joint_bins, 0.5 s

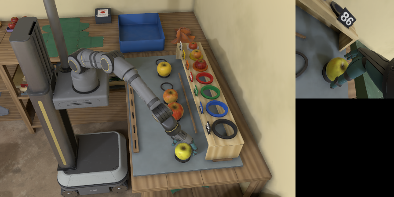R joints 45 58 -11 54 35 37 -40, 503 -457 72, 0 0 -100, 87 -50 0, 81, tips 13 -9 104, 18 86 105, 3 88 105. Torso joints 512. Base. Camera 279 -1105 1028, 7 71 -70, 99 -10 0

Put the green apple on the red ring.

128 131 129 129 130 125 126 218 128 131 128 128 121 128 128 121 128 128 128 128 128
